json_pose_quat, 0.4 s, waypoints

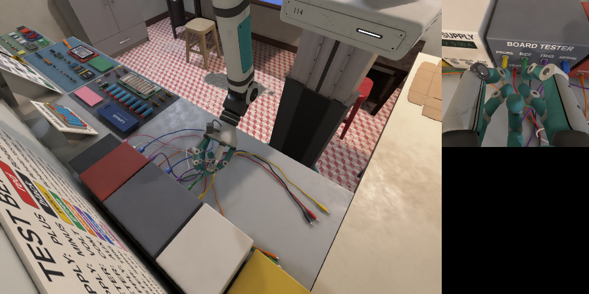R 554 -20 135, 78 17 -61, -35 -68 -64, 25, tips 0 -29 147, 27 -9 146, 7 10 147, 12 -17 93, -11 -3 146. Base. Camera 733 250 669, -40 -45 -80, -72 70 -3
{"arm": {"position": [0.554, -0.020, 0.135], "rotation": [0.240, -0.839, 0.316, -0.372], "gripper": 0.025, "thumb": [0.000, -0.029, 0.147], "index": [0.027, -0.009, 0.146], "middle": [0.007, 0.010, 0.147], "ring": [0.012, -0.017, 0.093], "little": [-0.011, -0.003, 0.146]}, "base": [0.000, 0.000, 0.000]}

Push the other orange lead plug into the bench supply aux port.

{"arm": {"position": [0.546, 0.058, 0.115], "rotation": [0.268, -0.874, 0.234, -0.332], "little": [-0.012, -0.003, 0.146]}}
